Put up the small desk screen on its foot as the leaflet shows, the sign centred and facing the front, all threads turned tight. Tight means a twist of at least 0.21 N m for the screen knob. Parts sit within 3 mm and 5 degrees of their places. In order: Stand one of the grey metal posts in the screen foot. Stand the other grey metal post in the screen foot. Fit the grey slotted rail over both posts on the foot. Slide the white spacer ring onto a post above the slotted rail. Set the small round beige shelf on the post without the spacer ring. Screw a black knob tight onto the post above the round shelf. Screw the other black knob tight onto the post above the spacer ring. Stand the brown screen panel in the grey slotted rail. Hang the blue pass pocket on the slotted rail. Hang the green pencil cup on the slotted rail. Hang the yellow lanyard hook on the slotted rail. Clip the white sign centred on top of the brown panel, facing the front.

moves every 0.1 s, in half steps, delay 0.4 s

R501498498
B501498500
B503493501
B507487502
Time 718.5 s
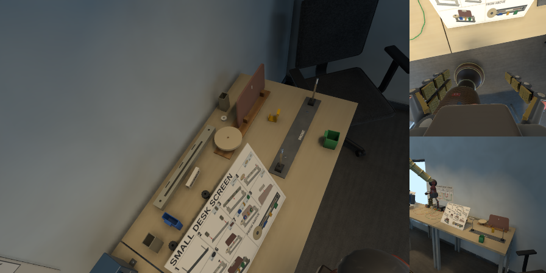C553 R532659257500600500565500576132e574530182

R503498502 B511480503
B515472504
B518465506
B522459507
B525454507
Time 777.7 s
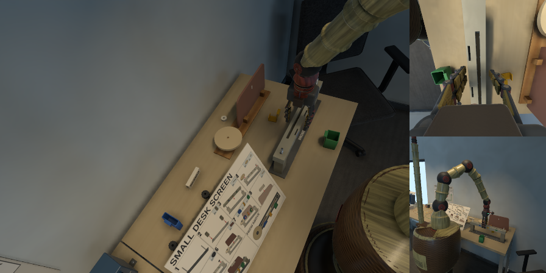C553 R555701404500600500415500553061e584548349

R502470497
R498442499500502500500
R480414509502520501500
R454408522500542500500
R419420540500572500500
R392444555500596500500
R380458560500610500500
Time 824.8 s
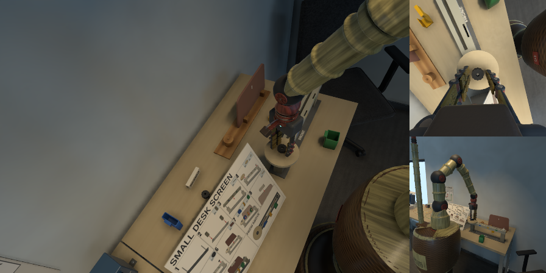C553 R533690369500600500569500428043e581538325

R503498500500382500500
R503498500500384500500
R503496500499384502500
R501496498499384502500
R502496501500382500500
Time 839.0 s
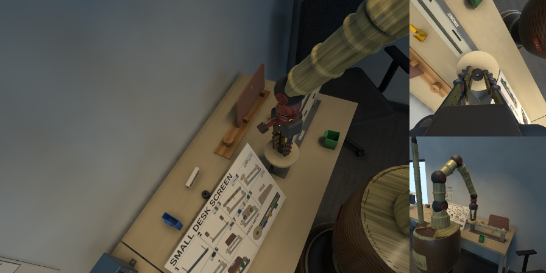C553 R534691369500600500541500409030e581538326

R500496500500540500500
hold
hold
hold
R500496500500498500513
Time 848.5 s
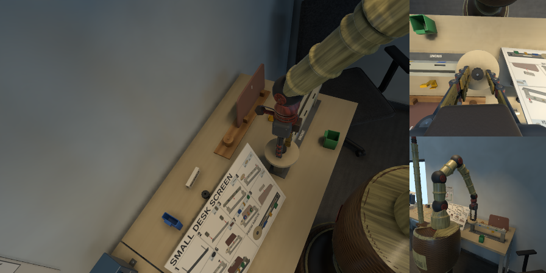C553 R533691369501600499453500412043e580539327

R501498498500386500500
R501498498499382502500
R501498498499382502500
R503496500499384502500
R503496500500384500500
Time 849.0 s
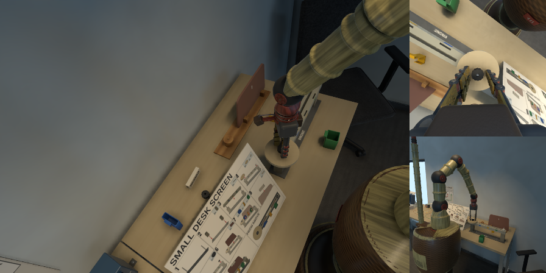C553 R534691369501600499514499401043e580539326

R503496500500382500500
R503498500499382502500
R503498500499382502500
R502498501499384502500
R500496500500384500500
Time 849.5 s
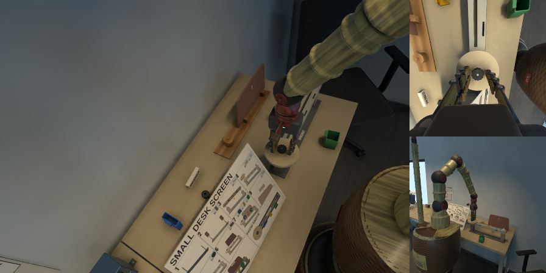C553 R534691369501600500592499460043e580539326

R503498500500382500500
R503498500500382500500
R503498500499382502500
R501496498499384502500
R501496498499384502500
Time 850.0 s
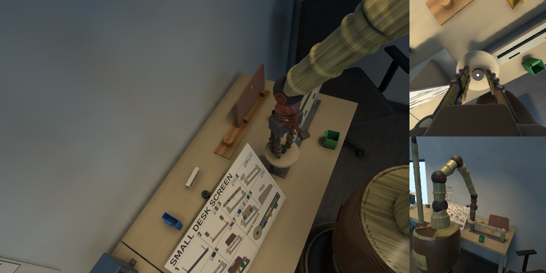C553 R533691369501600499582500557043e580539327

R503496500502386501500
R502498501502404501500
R503498500500430500500
R501498498500462500500
hold
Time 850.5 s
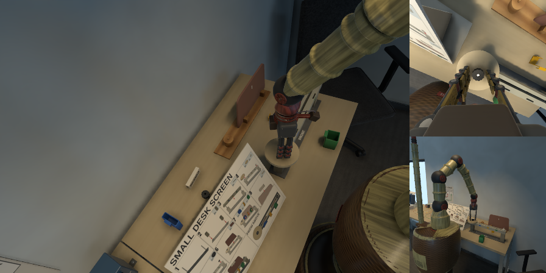C553 R534691369500600499504501600043e580539327

R501498498500498500500
R503496500
hold
R503496500500500500477
hold
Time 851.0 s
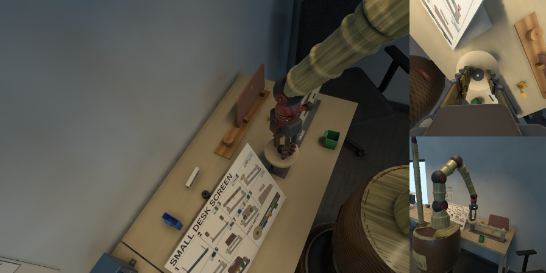C553 R533691369501600499453501588043e580539326

R501498498500502500500
hold
R502498501500504500500
R502496501500508500500
R504496498500518500500
R504496498502532501500
R504496498500552500500
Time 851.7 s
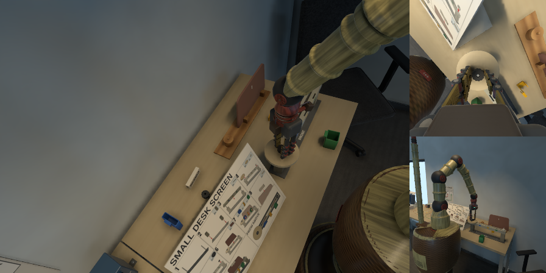C553 R533691369501600499454501589032e580539326

R504496498500572500500
R504496498500584500500
R504496498500590500500
R504496498500592500500
R502496497500592500500
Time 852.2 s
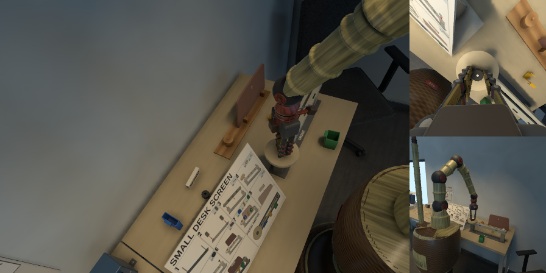C553 R533691369500600499480501598030e580539326

R502496497501590498500
R502496497501590498500
R502496497501590498500
R502496497501590498500
R502496497501590498500
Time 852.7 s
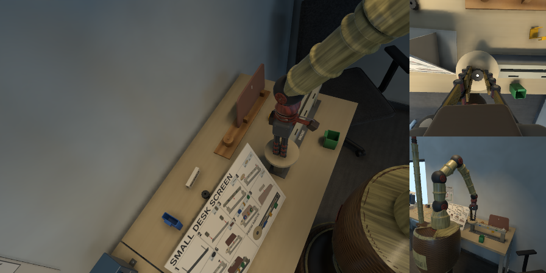C553 R533691369500600499554501584030e580539327

R502496497501592498500
R501496496501592498500
R501496496500590497500
R500496497498590499500
R500496497498592499500
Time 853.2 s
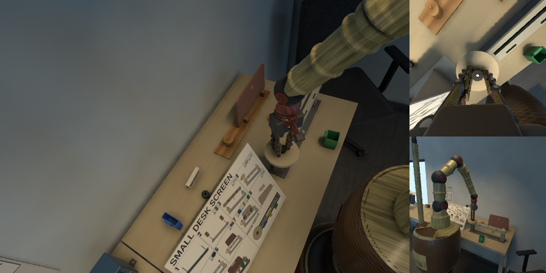C553 R534691369500600499596500529030e580539326

R500496497498580499500
R500496497498558499500
R501498498500474500500
hold
hold
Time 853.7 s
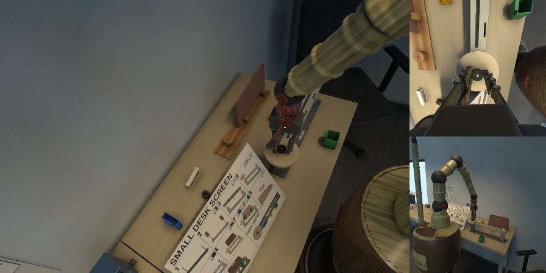C553 R534691369500600500585500447030e580539326

hold
hold
R501496498500522500500
R501496498500546500500
R501496498500560500500
R502496501500558500500
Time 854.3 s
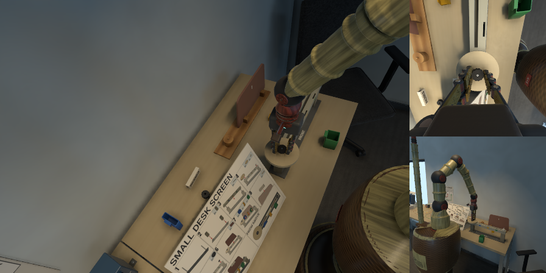C553 R534691369500600500588500452030e580539326

R502496501498540499500
hold
R504496501500506500500
hold
hold
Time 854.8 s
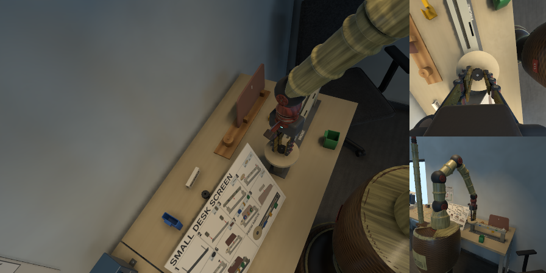C553 R534691369499600500568501426030e581539326

R504496501502502501522
hold
hold
hold
hold
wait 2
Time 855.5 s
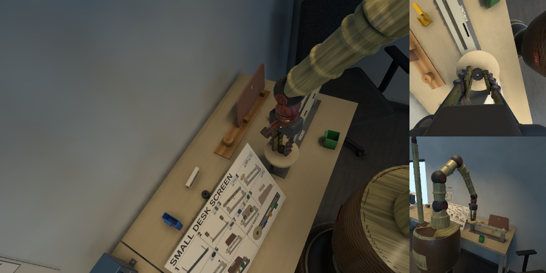C553 R533691369500600499562500421030e580539326

hold
hold
hold
hold
hold
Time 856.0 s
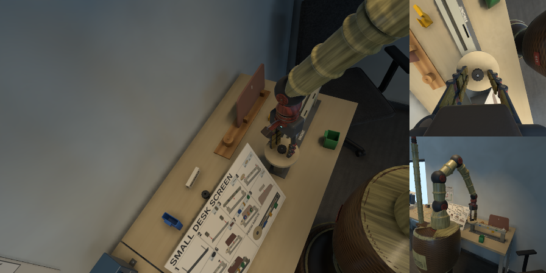C553 R534691369500600500561500421052e581539326

R501472498
R500446500
R497410500500500500500
R494390498
R472376493500496500500
R450380486498492499500
R418398478498488499500
R394422472498486499500
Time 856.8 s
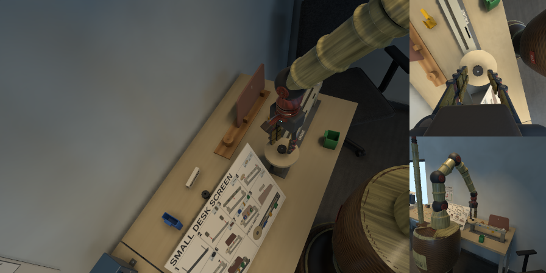C553 R533682369500600500561500421052e585535322

R377450465498484499500
R371468463497482500500
R369478462499482502500
R369480462499482502500
R369482462499482502500
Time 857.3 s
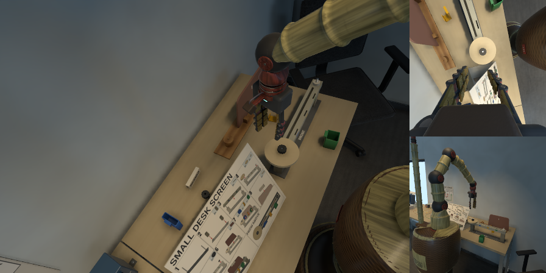C553 R518656365500600500567500425052e589529313

R369490462499482502500
R373512463499482502500
R384542466498484503500
R410582474499488504500
R444612483500492503500
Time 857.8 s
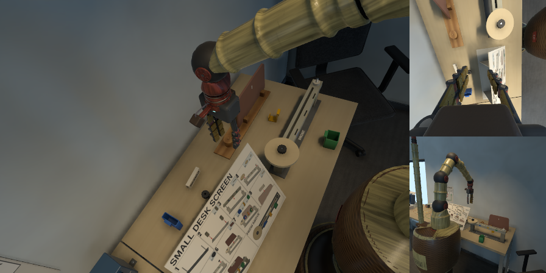C553 R489650356501600500576499435052e571534316

R476632491500496503500
R493636497
R503638500
R504636498
R506630499
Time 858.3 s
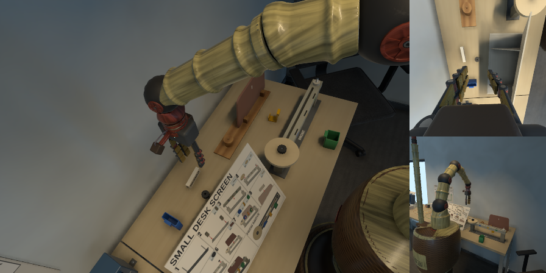C553 R460663347502600500584499446052e549547319

R503616500
R504596501
R506576499
R506550499
R503528500
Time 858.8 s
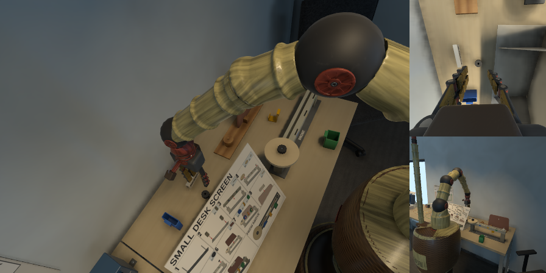C553 R458697347501600500584499446052e536561322

R502510501
hold
R502498501
hold
hold
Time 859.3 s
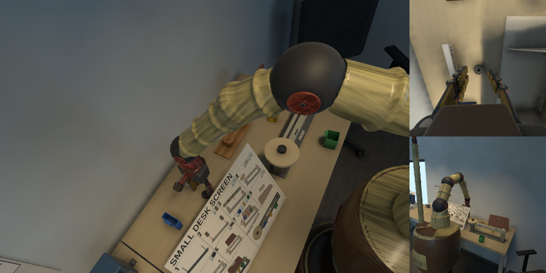C553 R458715347501600500584499446052e529571325

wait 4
R504494501
hold
hold
hold
R504510498500498500496
R505524494
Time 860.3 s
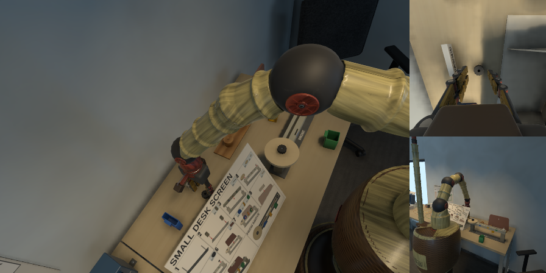C553 R458716347500600500584500446052e529572325

R508536493
R505534497
R504528498
R503518500
hold
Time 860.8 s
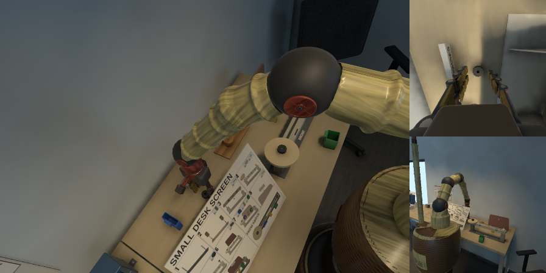C553 R459718346500600500585500447052e528573325

hold
hold
hold
R502498501500500500472
hold
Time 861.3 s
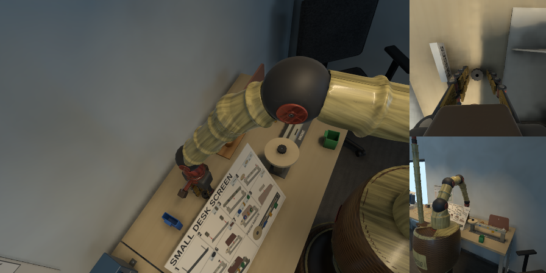C553 R459725346500600500585499447048e526577325

hold
hold
hold
R503496500
hold
R503496500
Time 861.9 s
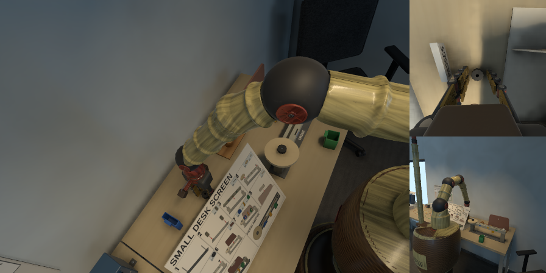C553 R459725346500600500585500447048e526577325

hold
hold
hold
hold
R503472500
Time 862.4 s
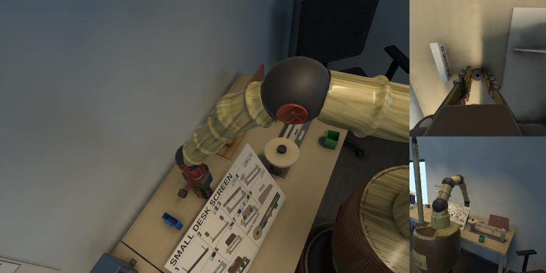C553 R459725346500600500585500447030e526577325

R502446501
R503410502500498503500
R511390506500494500500
R523376519500482500500
R544380535500468497500
R568400556500450497500
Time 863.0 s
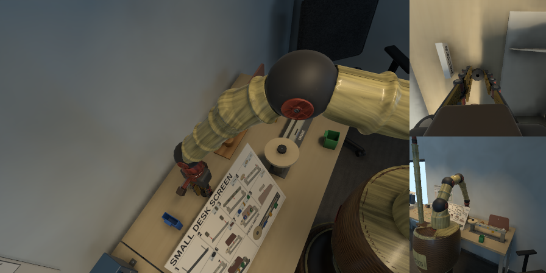C553 R459719346500600500585500447030e528574325

R585422570500434497500
R600450580500422497500
R606468585500418497500
R609480587500416497500
R609484587501414498500
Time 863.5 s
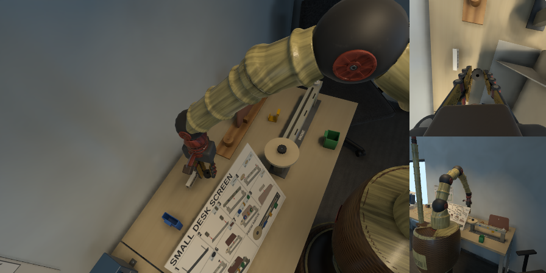C553 R469692354499600500596501472030e543556324

R611486589501414498500
R612486587501414498500
R611484589501414498500
R609484587502414497500
R609484587502414497500
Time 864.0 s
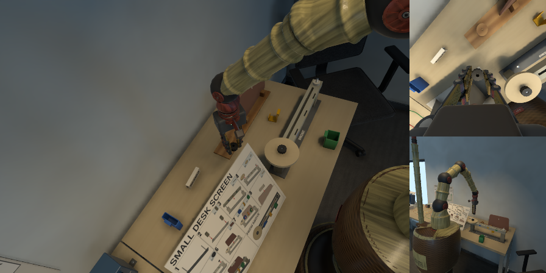C553 R494685375499600499591501542030e559547331

R609484587501414498500
R609484587501414498500
R609484587501414498500
R611484586502414497500
R611484586501414498500
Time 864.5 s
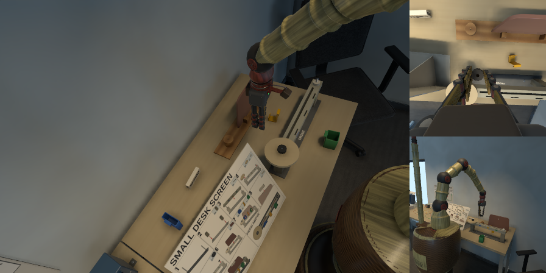C553 R521682397499600499539501592030e573543338

R608484586503414500500
R608484586501414498500
R608484586502414497500
R608486583502414497500
R603486577503420500500
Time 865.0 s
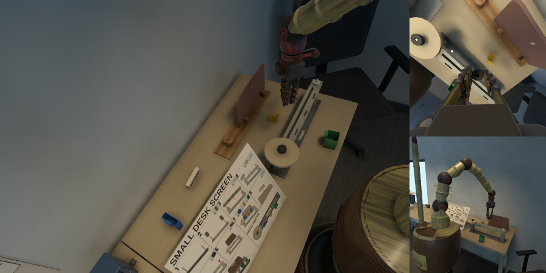C553 R547678419499600499466501594030e585543347

R592486571503428500500
R576488558501442498500
R559490545501454498500
R539494528501468498500
R525492517501480498500
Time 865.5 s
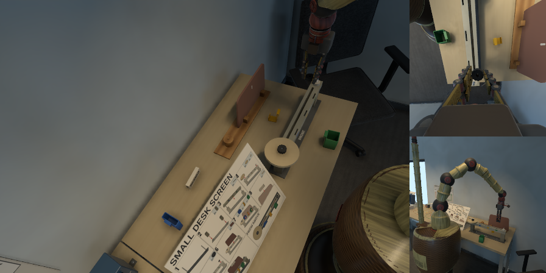C553 R571675438499600499416500554030e595545357

R513496506501490498500
hold
hold
hold
hold
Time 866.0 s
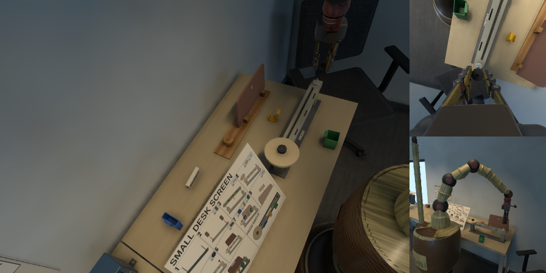C553 R584674449500600499402500520030e600548362

hold
R498496496
hold
R499496494
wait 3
R500496497
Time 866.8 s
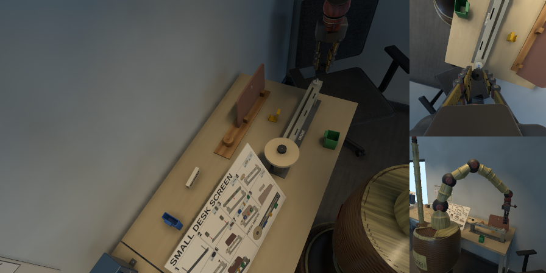C553 R584674450500600500402500519030e600548362

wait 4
R498512499
R496528499
R496542499
R496542499
R498536496
